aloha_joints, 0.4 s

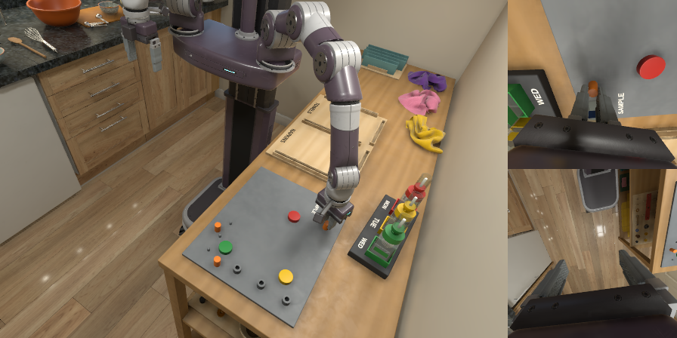R joints -13 -5 25 121 0 39 13, 326 -127 1196, 0 0 -100, 0 100 0, 94. L joints 52 64 26 63 -16 32 122, 310 564 905, -15 5 -99, -35 -94 0, 18. Torso joints 889. Base. Camera 940 590 1641, -65 -31 -69, -52 85 10
[0.909, 1.111, 0.450, 1.094, -0.286, 0.552, 2.129, 0.19, -0.224, -0.081, 0.434, 2.107, 0.001, 0.682, 0.223, 1.00, 0.889, 0.000, 0.000, 0.000]

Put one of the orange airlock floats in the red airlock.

[0.910, 0.992, 0.378, 1.258, -0.274, 0.579, 2.114, 0.15, -0.223, -0.095, 0.459, 2.094, 0.001, 0.685, 0.222, 1.00, 0.890, 0.000, 0.000, 0.000]
